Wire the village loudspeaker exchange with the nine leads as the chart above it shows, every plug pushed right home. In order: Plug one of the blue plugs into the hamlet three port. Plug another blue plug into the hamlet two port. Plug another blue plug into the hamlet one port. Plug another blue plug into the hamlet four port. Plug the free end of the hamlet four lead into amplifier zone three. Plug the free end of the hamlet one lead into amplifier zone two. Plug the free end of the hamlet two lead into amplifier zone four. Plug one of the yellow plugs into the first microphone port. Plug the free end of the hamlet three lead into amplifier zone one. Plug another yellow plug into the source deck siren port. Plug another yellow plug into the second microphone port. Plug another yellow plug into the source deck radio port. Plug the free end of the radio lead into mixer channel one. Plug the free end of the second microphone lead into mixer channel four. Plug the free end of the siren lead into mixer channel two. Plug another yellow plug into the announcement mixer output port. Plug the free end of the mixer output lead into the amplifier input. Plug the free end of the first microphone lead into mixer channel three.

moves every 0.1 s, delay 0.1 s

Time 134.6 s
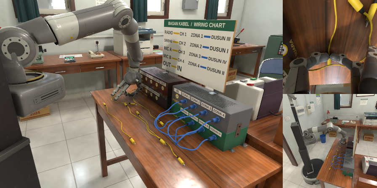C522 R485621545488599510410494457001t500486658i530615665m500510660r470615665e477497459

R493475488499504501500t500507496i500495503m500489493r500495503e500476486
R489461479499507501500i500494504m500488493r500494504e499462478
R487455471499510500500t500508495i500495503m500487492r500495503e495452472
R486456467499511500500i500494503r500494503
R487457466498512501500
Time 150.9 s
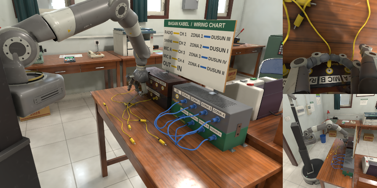C522 R500617541495599511452488587000t500487657i530599675m500510659r470595676e473489460

R503498502
R503497502501499499500
R502494502501498498500
R503492502501497498500
R504492503502496497500
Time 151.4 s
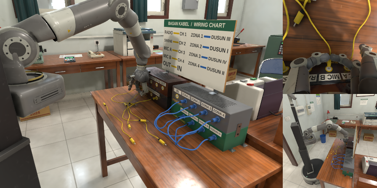C522 R501616542497599512450488586000t500487657i530599675m500510659r470595676e473488460

R506493503503496495500
R507495504503497495500
R507496504502498496500
R509496505
R510496505t500509495m500487493r500499500
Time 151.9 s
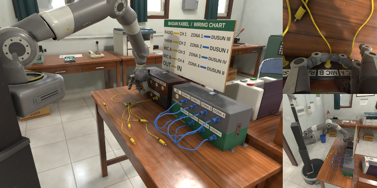C522 R502614542501599515445488583000t500487658i530599675m500510659r470595676e472486459

R512495506
hold
R508496504
R504497502
R501497500
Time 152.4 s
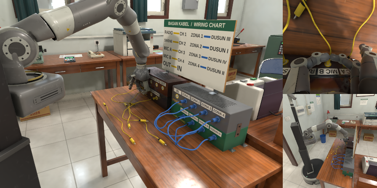C522 R503615543502599516445488583000t500487658i530599675m500509660r470594676e472486460

hold
R501497500
hold
hold
hold
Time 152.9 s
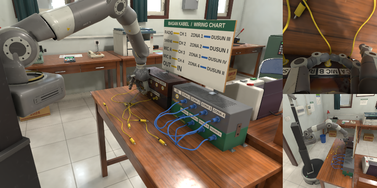C522 R503614543502599516445488583000t500487659i530599675m500509660r470594676e472486459

hold
Rt500510494m500486492
Rt500507495i500504497m500489494r500505498
Rt500500497i500513492m500498497r500517491
Rt500494500i500519488m500507500r500527483
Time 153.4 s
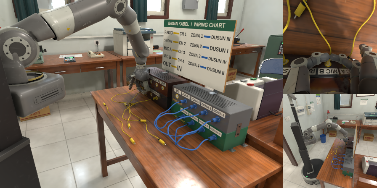C522 R503614543502599516445488583000t500487659i530599675m500509660r470595676e472486459

Rt500492500i500516489m500510500r500522486
Rt500492500i500514490m500510501r500516488
Rt500494500i500509492m500505501
Rt500498499i500507494
hold
